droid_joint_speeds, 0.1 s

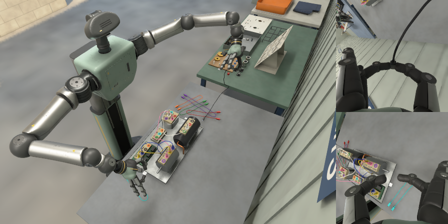R joints 79 86 -85 116 -47 10 -168, 521 -322 249, 40 49 -77, 42 -85 -32, 22, tips 0 -21 129, 23 101 131, 0 19 130, -23 103 129. L joints 112 59 -99 60 -74 49 -8, 656 387 460, 34 -71 -62, 49 70 -52, 6, tips 0 15 129, 23 -89 140, 0 -9 130, -23 -78 145. Torso joints 819. Base. Camera 905 -640 1247, -38 54 -75, 84 55 -4

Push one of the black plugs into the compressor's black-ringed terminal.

[0.01, 0.01, 0.01, 0.01, -0.02, 0.00, 0.01, 0.83, 0.000, 0.000, 0.000, 0.000, 0.000, 0.000, 0.000, 0.000, 0.000, 0.000, 0.000, 0.000, 0.63, -0.12, -0.31, -0.10, -0.05, 0.11, 1.24, 1.00, 0.000, -0.011, -0.010, 0.000, 0.000, 0.000, 0.000, 0.020, -0.020, 0.000, 0.000, 0.000, -0.007, 0.000, 0.000, 0.00]
